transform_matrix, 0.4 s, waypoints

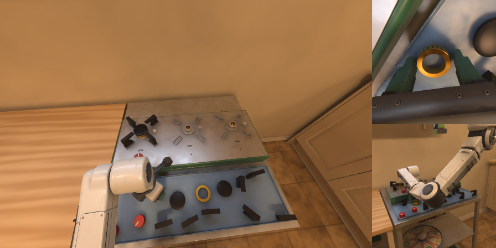R 568 339 801, 0 -1 -100, -41 -91 1, 66. Base. Head 10 54. Camera 514 208 1328, 58 10 -81, 17 -98 0
matrix: 0.911 -0.413 0.001 0.568 -0.413 -0.910 -0.008 0.339 0.004 0.007 -1.000 0.801; gripper: 0.066
base: 0.000 0.000 0.000
head: 0.175 0.941

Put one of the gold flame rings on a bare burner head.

matrix: 0.914 -0.407 0.000 0.567 -0.407 -0.914 -0.008 0.339 0.004 0.007 -1.000 0.801; gripper: 0.047
